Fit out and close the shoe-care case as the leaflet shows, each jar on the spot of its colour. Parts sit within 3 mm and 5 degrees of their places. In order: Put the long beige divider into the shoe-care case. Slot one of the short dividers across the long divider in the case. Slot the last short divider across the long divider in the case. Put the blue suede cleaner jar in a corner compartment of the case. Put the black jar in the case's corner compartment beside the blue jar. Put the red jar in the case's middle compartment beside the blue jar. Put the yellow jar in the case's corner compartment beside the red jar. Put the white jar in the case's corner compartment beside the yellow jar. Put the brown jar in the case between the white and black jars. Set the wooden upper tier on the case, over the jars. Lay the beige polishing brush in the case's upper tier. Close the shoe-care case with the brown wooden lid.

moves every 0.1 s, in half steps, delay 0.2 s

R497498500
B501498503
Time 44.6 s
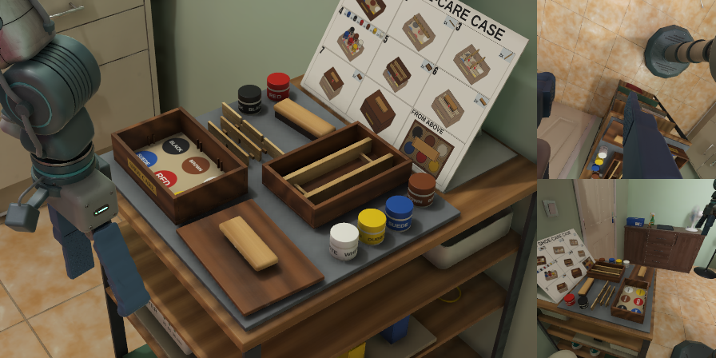C540 R449682432500600500431500572090e392544453

B503494512
B507489524
B511484536
B514478547
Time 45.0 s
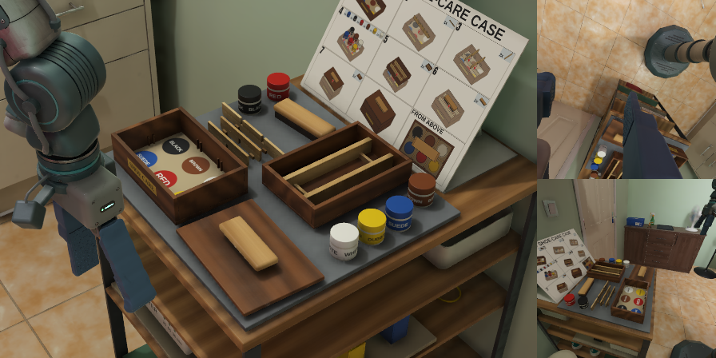C540 R451682434500600500429500571090e394544454

B517474556
B519470564
B521468571
B523466576
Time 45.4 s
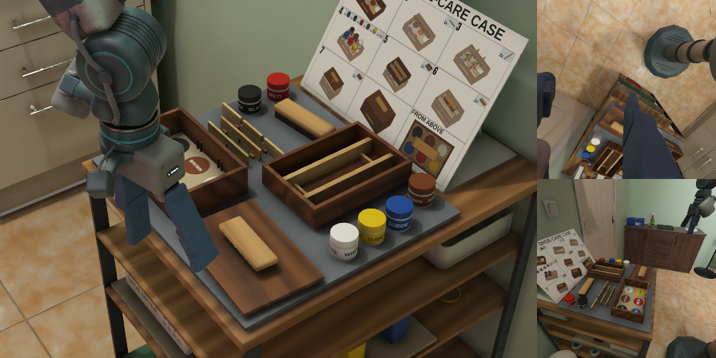C540 R464682446500600500421500562090e405544459

B524464578
B525464579
B524465578
B523466574
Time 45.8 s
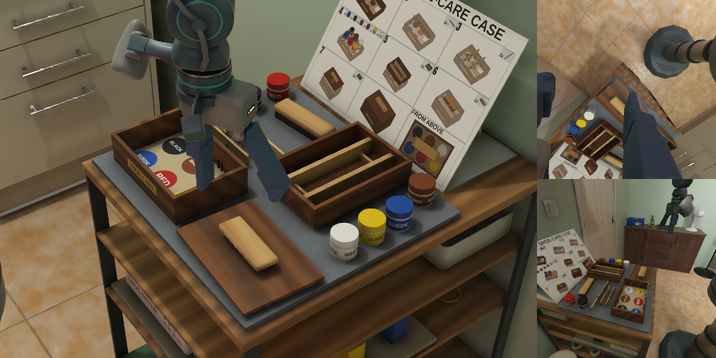C540 R485682475500600500408500540090e423544472

B521468569
B519472562
B516476553
B513480543
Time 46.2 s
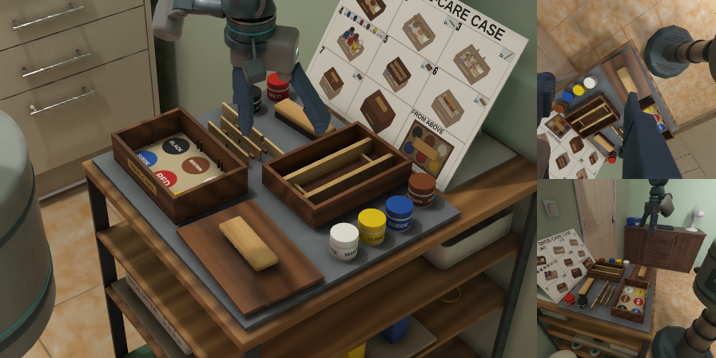C540 R497682504500600500402500519090e437544488

B509485532
B505491520
B502496509
hold
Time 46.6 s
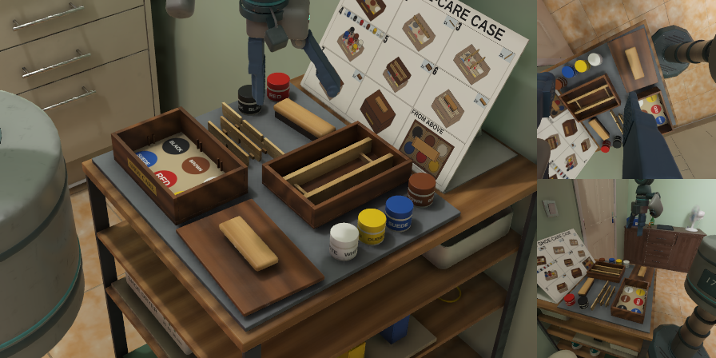C540 R500682520500600499400500509090e443544499

hold
hold
hold
E508505
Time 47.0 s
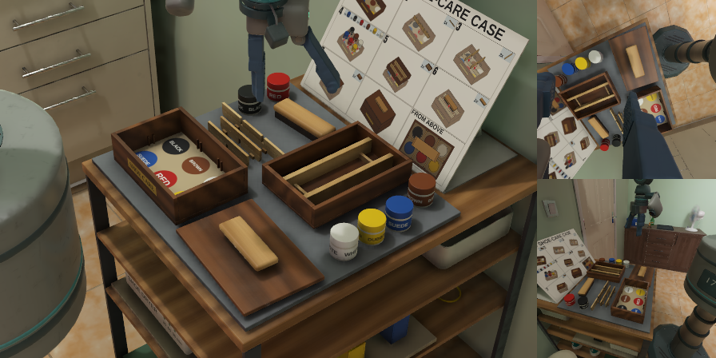C540 R500682522500600500400500507090e444544500

E531521
E564543
E597564
E620579
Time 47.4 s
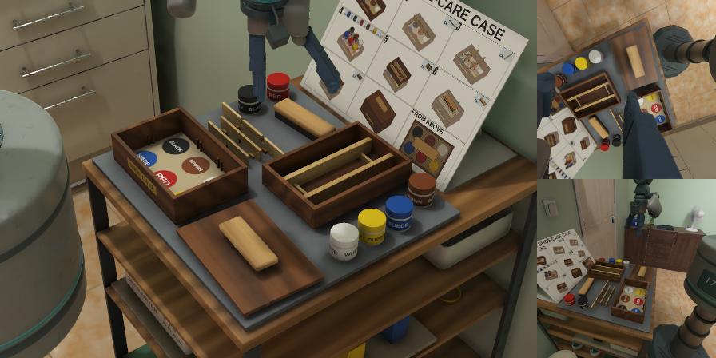C540 R501682522500600500400500507090e444544500

E627583
E615576
E588558
E552535
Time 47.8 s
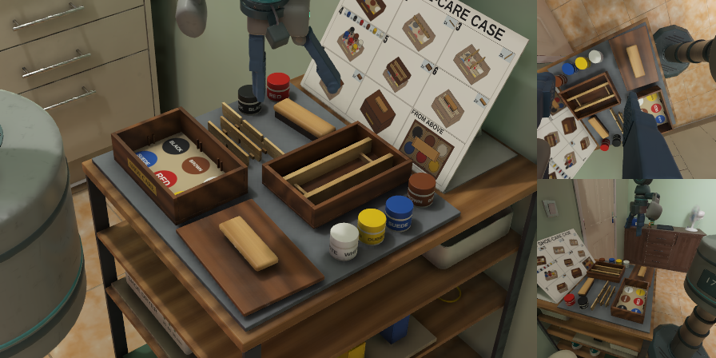C540 R501682522500600500400500507090e444544500

hold
hold
hold
hold
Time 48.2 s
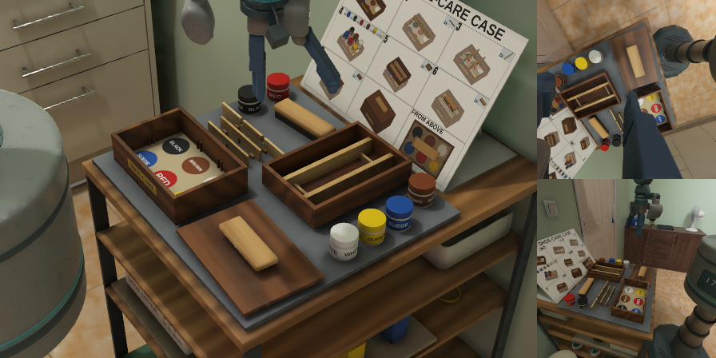C540 R501682522500600500400500507090e444544500

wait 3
R498504498e502508500
R498514498e502520500
R498526498e502530500
R498536498e502538500
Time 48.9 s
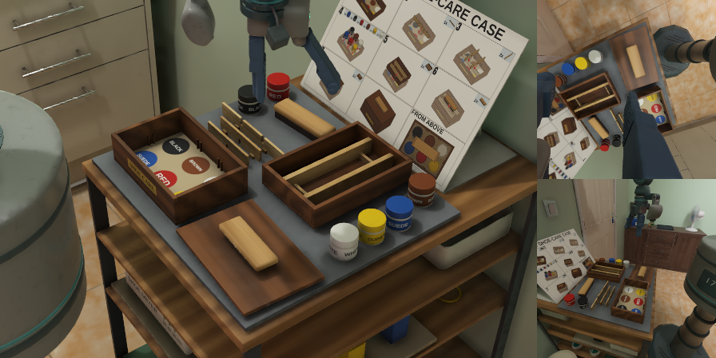C540 R501683522500600500400500507090e444544500

R498544496e504546502
R496552496e508550503
R498546498e506546504
R498540498e504544502
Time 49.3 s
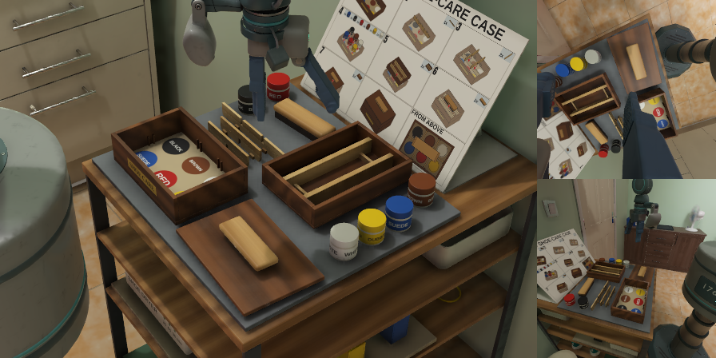C540 R501692522500600500400500507090e445552500

R498538498e502542500
R496540498e502544502
R498540498e502544502
R498538498e502544500
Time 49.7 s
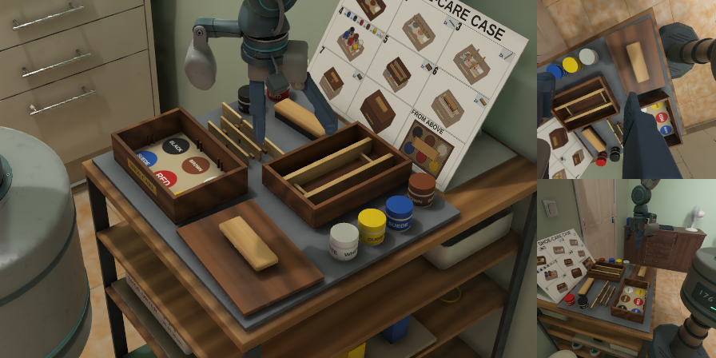C540 R501701522500600500400500507090e445562500

R498538498e502544500
R498540498e502544502
R498538498e502544500
R498538498e500542500
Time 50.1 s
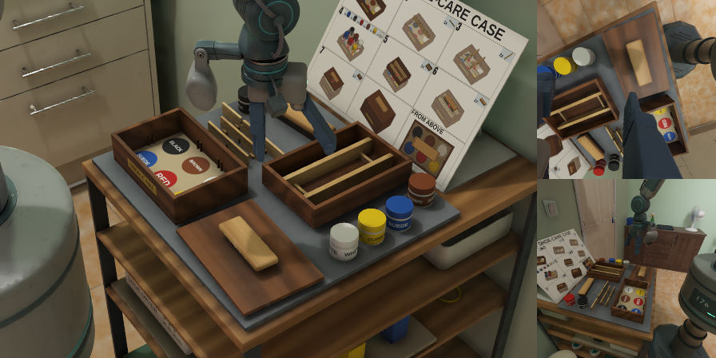C540 R501711522500600500400500507090e445571500

R498538498e500542500
R498540498e502544502
R498538498e502544500
R498540498e502544502
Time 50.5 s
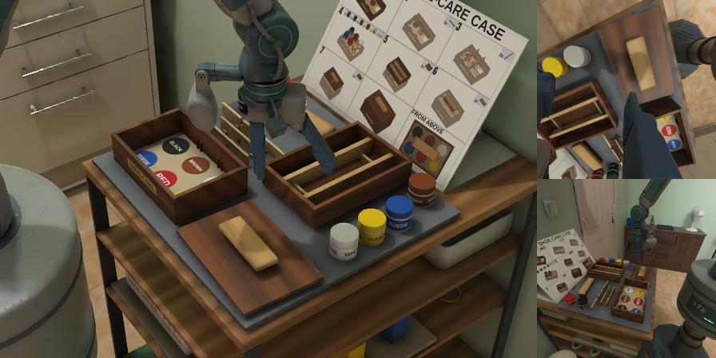C540 R501720522500600500400500507090e445580500

R498540498e502544502
R498540498e502544502
R498536498e500542500
R498526498e494538498
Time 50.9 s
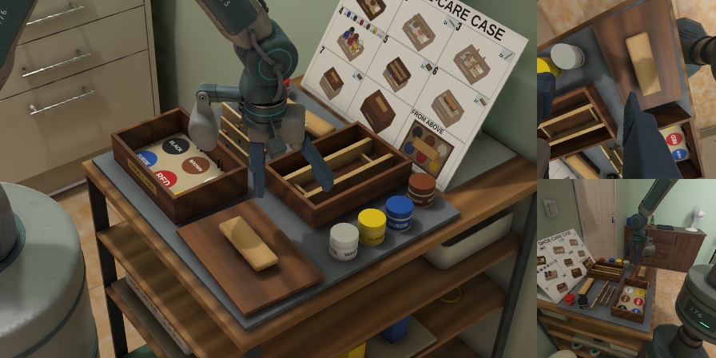C540 R501728522500600500400500507090e445589500

R498516498e494526498
hold
hold
hold
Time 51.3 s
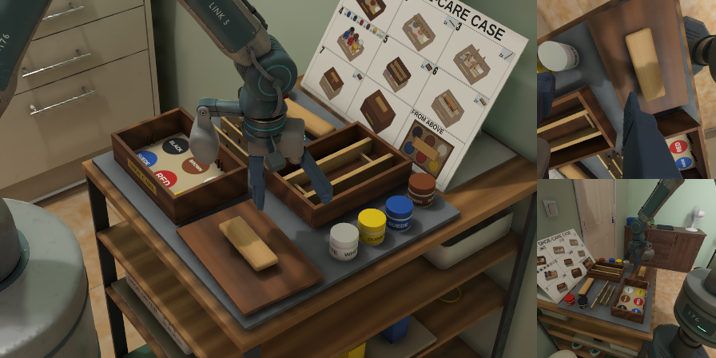C540 R500734522500600500400500507090e444596500

hold
hold
R497488512500496500495
R494478530500490500470
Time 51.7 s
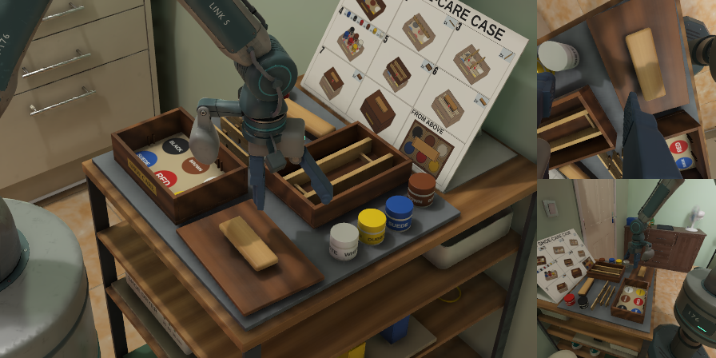C540 R501734522500600500400500507090e444596500

R492480561500482500500
R489488584500474500460
R490496604500468500462
R488498612502466500465
